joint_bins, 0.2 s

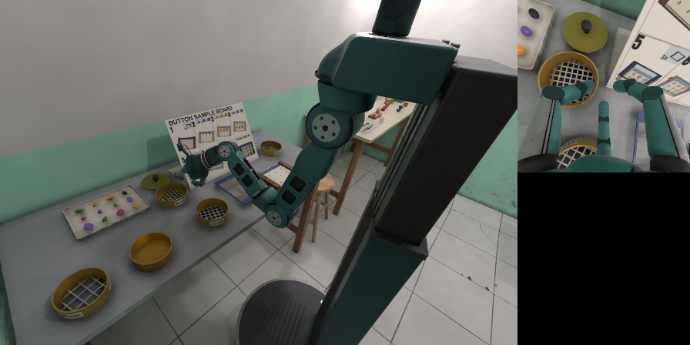R joints 10 9 117 32 -74 104, 569 -48 96, 60 -22 -77, -50 -86 -14, 35, tips 0 -26 153, 22 13 152, -22 13 152. Torso joints 596. Camera 26 540 666, 32 -76 -57, -89 -44 8

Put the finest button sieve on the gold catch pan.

125 122 122 128 139 123 56 128 129 128 127 128 128 129 128 128 128
